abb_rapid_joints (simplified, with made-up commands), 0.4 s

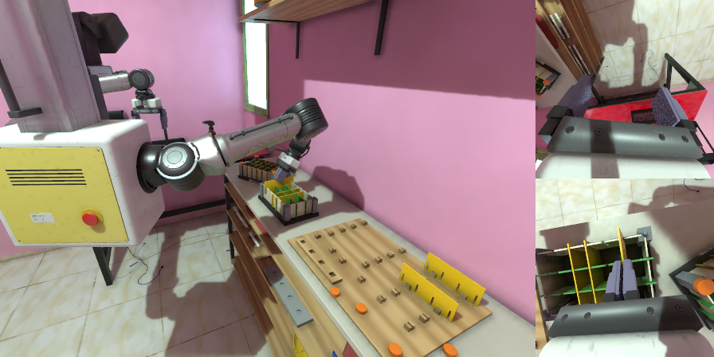R joints -47 115 16 84 146 -78 54, 426 -502 110, -25 52 -82, 90 43 0, 2. L joints 113 19 -87 99 113 -97 82, 449 12 336, 0 0 -100, 0 100 0, 94. Torso joints 218. Base. Camera -563 -456 557, 91 0 -41, 0 -100 -1
T_ROB_R: MoveAbsJ [-47.4,114.7,16.2,84.2,145.6,-78.0,53.7], v10, fine, tool0;
T_ROB_R: g_MoveTo 2.1;
T_ROB_L: MoveAbsJ [112.5,19.0,-86.5,99.0,112.9,-97.0,82.1], v10, fine, tool0;
T_ROB_L: g_MoveTo 94.0;
Set_torso [217.9];
Set_base [0.0,0.0,0.0];

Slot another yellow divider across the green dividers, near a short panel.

T_ROB_R: MoveAbsJ [-49.1,114.8,16.6,83.9,145.8,-76.9,53.0], v30, fine, tool0;
T_ROB_R: g_MoveTo 0.1;
